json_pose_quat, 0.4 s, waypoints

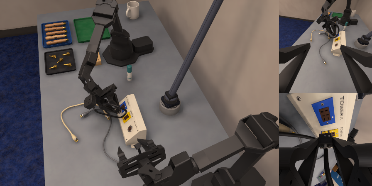R 264 -24 88, -45 56 -70, -66 32 68, 25. L 320 264 248, 4 -91 -42, -100 -4 -1, 66. Camera 511 722 1034, -30 -62 -73, -91 42 1
{"right": {"position": [0.264, -0.024, 0.088], "rotation": [0.071, 0.441, -0.809, -0.382], "gripper": 0.025}, "left": {"position": [0.320, 0.264, 0.248], "rotation": [0.370, 0.606, -0.585, 0.392], "gripper": 0.066}}

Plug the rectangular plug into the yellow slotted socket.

{"right": {"position": [0.267, 0.028, 0.086], "rotation": [0.063, 0.504, -0.753, -0.420], "gripper": 0.015}, "left": {"position": [0.320, 0.264, 0.247]}}
